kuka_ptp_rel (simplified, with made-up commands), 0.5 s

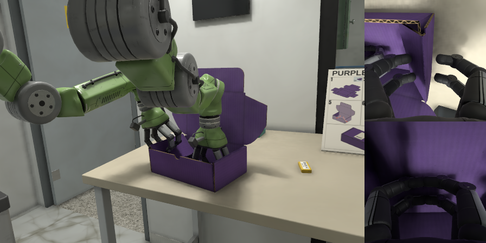R joints -20 3 43 40 32 -103 -36, 509 -39 -3, 1 1 -100, 4 100 1, 0, tips 18 -7 127, 18 3 127, -18 5 128, -18 -6 127. L joints -4 -16 40 78 46 -106 -56, 493 116 54, 22 -23 -95, 11 97 -21, 37, tips 19 24 131, 18 -29 131, -18 -24 130, -18 24 130. Torso joints 780. Base. Camera -178 -495 352, 76 61 -22, 62 -78 -6

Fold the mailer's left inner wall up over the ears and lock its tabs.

L: PTP_REL {A1 -6.93, A2 -3.84, A3 -4.95, A4 5.11, A5 -18.12, A6 15.56, A7 0.28}
L: GRIP(31.6)
L: SET_thumb({thumb_x 0.0, thumb_y -2.9, thumb_z 0.0})
L: SET_index({index_x 0.0, index_y -1.1, index_z 0.0})
L: SET_middle({middle_x 0.0, middle_y -2.9, middle_z 0.3})
L: SET_ring({ring_x 0.0, ring_y -5.9, ring_z 0.0})
